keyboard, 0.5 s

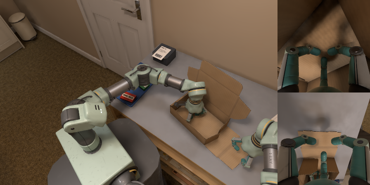R 342 924 310, -12 99 1, -97 -12 -19, 44, tips 0 -30 133, 26 15 132, -26 15 133. L 168 980 557, 0 100 0, -45 0 89, 21, tips 0 19 128, 16 -8 127, -16 -8 128. Base. Camera 978, -11 79 60, 99 14 0

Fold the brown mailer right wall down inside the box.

R> d3 f11 s4 q1 j1 L> z13
